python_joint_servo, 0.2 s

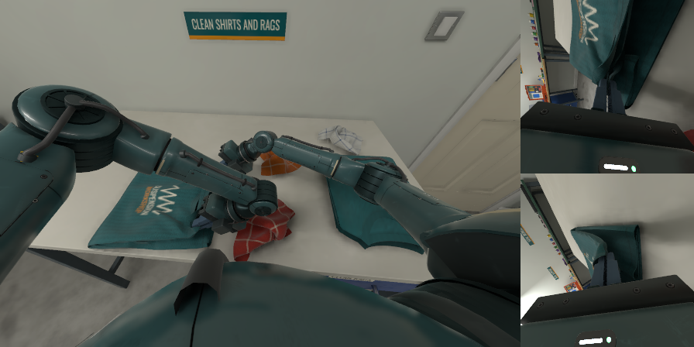R joints 57 26 -66 81 90 -46 52, 554 24 857, 21 78 -59, -17 -56 -81, 2. L joints 99 -10 -126 96 93 -106 86, 366 82 852, 22 78 -59, -17 -57 -81, 5. Torso joints 348. Base. Head -14 46. Camera 107 -20 1278, 68 -17 -72, -25 -97 0
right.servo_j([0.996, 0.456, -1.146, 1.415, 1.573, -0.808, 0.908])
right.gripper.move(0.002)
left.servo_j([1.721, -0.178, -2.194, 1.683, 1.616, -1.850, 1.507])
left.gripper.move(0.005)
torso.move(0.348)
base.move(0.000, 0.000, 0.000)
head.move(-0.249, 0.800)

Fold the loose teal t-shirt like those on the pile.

right.servo_j([0.960, 0.484, -1.122, 1.425, 1.606, -0.794, 0.853])
right.gripper.move(0.000)
left.servo_j([1.704, -0.199, -2.204, 1.679, 1.619, -1.860, 1.532])
left.gripper.move(0.000)
